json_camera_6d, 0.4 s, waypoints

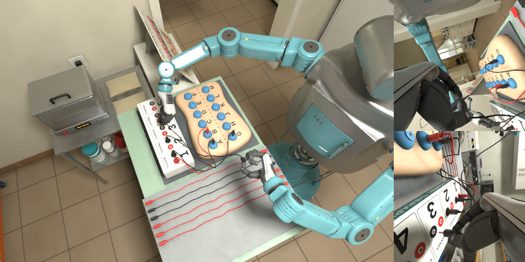R -154 -40 1035, -47 67 57, 50 74 -46, 0, tips 15 35 124, 16 56 125, 7 45 63. L 158 100 829, -77 -15 61, -42 85 -32, 2, tips 17 -34 107, 19 -55 108, 6 -45 63. Base. Camera 1896, -3 -45 -89
{"right": {"position": [-0.154, -0.040, 1.035], "rotation": [0.729, -0.070, 0.680, 0.498, 0.737, -0.458], "gripper": 0.000, "thumb": [0.015, 0.035, 0.124], "index": [0.016, 0.056, 0.125], "middle": [0.007, 0.045, 0.063]}, "left": {"position": [0.158, 0.100, 0.829], "rotation": [0.474, 0.503, 0.723, -0.421, 0.850, -0.316], "gripper": 0.002, "thumb": [0.017, -0.034, 0.107], "index": [0.019, -0.055, 0.108], "middle": [0.006, -0.045, 0.063]}, "base": [0.000, 0.000, 0.000]}

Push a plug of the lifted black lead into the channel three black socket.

{"right": {"position": [-0.155, -0.033, 1.046], "rotation": [0.730, -0.070, 0.680, 0.497, 0.737, -0.458], "gripper": 0.000, "thumb": [0.019, 0.056, 0.116], "index": [0.020, 0.036, 0.116], "middle": [0.007, 0.045, 0.063]}, "left": {"position": [0.158, 0.100, 0.829], "rotation": [0.474, 0.503, 0.723, -0.421, 0.850, -0.316], "gripper": 0.000, "thumb": [0.018, -0.046, 0.102], "index": [0.022, -0.042, 0.098], "middle": [0.006, -0.045, 0.063]}, "base": [0.000, 0.000, 0.000]}
